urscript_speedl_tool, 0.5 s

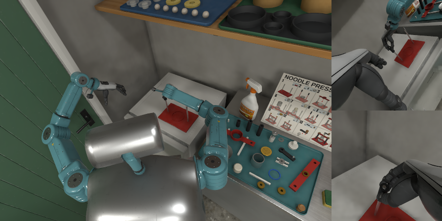R -138 862 862, -42 88 21, 41 -2 91, 14, tips 16 31 124, 25 60 126, 6 60 125. L -396 715 732, 0 100 0, -84 0 -54, 96, tips 15 12 123, 21 -106 124, 4 -106 125. Base. Camera 986, -12 76 64, 99 15 0

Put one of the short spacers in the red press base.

speedl(in_tool([-0.071, -0.003, 0.136, 0.00, 0.00, 0.00]), a=5) # right
rq_move(253) # right
set_thumb([0.000, 0.000, 0.000]) # right
set_index([0.000, 0.000, 0.000]) # right
set_middle([0.000, 0.000, 0.000]) # right
speedl(in_tool([0.000, 0.000, 0.000, 0.00, 0.00, 0.00]), a=5) # left
rq_move(0) # left
set_thumb([0.000, 0.000, 0.000]) # left
set_index([0.000, 0.000, 0.000]) # left
set_middle([0.000, 0.000, 0.000]) # left
set_base([0.000, 0.000, 0.000])
